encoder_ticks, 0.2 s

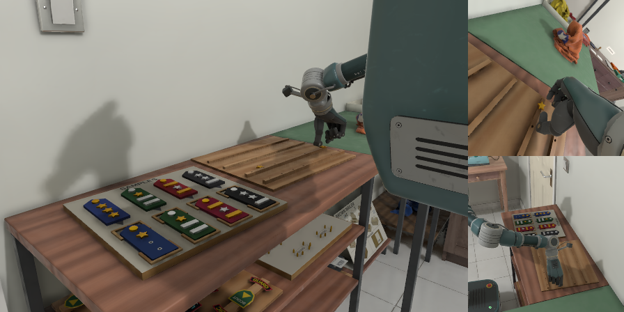R joints 97 63 -122 79 -119 77 -67, 542 -517 873, 0 0 -100, 5 -100 0, 17, tips 17 24 107, 17 69 108, 6 44 74, -10 40 66, -22 39 60. Torso joints 688. Base. Camera -37 399 1175, 70 -65 -30, -68 -73 -1
3154,2763,664,2951,693,2926,1288,17,17,24,107,17,69,108,6,44,74,-10,40,66,-22,39,60,688,0,0,2048

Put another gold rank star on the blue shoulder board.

3140,2758,664,2943,694,2918,1297,13,17,27,107,18,64,108,6,44,73,-10,40,66,-21,39,60,688,0,0,2048
